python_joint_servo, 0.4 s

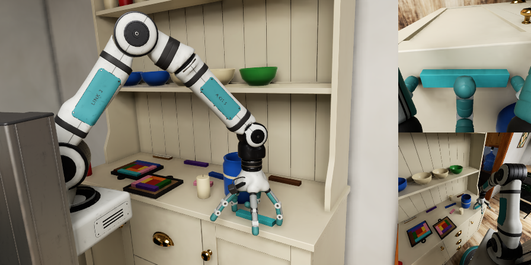R joints 48 29 110 -2 43 -70, 378 -369 19, -5 2 -100, 92 39 -4, 131, tips 0 -119 127, 111 -37 130, 47 64 147, 13 -17 93, -76 -25 147. Torso joints 673. Base. Camera -454 -653 489, 86 46 -23, 45 -89 -6
arm.servo_j([0.846, 0.501, 1.927, -0.039, 0.758, -1.219])
arm.gripper.move(0.131)
arm.move_thumb(0.000, -0.119, 0.127)
arm.move_index(0.111, -0.037, 0.130)
arm.move_middle(0.047, 0.064, 0.147)
arm.move_ring(0.013, -0.017, 0.093)
arm.move_little(-0.076, -0.025, 0.147)
torso.move(0.673)
base.move(0.000, 0.000, 0.000)

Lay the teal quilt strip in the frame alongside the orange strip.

arm.servo_j([0.846, 0.500, 1.928, -0.039, 0.758, -1.219])
arm.gripper.move(0.125)
arm.move_thumb(0.000, -0.119, 0.128)
arm.move_index(0.111, -0.038, 0.130)
arm.move_middle(0.042, 0.058, 0.147)
arm.move_little(-0.069, -0.023, 0.147)
